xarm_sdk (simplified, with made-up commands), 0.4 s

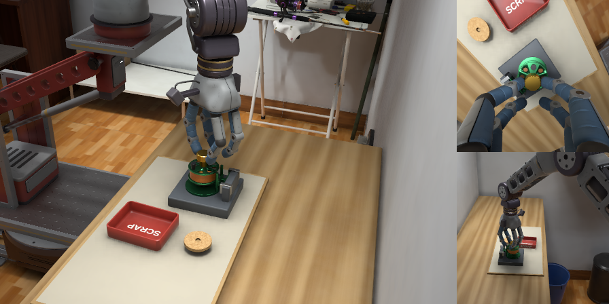R 705 -513 108, 0 0 -100, -82 57 0, 23, tips 19 -19 148, 18 20 147, -18 17 146, -18 -18 146. Base. Camera 942 -1257 561, -23 83 -51, 96 29 4
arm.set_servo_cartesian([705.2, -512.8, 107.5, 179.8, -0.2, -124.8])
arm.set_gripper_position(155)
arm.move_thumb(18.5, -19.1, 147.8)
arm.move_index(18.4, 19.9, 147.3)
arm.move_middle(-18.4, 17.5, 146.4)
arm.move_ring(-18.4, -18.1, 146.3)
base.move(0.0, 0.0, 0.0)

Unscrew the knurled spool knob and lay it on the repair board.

arm.set_servo_cartesian([691.7, -510.1, 107.2, 179.9, 0.2, -79.2])
arm.set_gripper_position(42)
arm.move_thumb(18.6, -3.1, 140.2)
arm.move_index(18.4, -2.2, 137.8)
arm.move_middle(-18.4, -1.0, 138.2)
arm.move_ring(-18.4, 0.5, 138.4)
